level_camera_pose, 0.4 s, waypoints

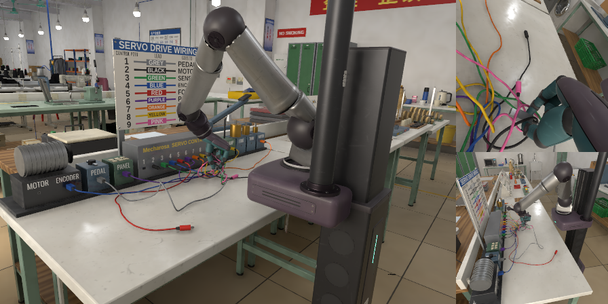R -26 335 1108, -2 100 7, 95 0 31, 4, tips 15 33 124, 16 58 125, 7 45 63, -10 42 56, -22 42 51. Base. Camera 403, 1 25 97, 100 -4 0
R494584527498600507595500531004t500500500i500500500m500500500r500500500l500500500 B500500500

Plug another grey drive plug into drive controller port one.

R493583524511597481587500550000t502518494i503482493
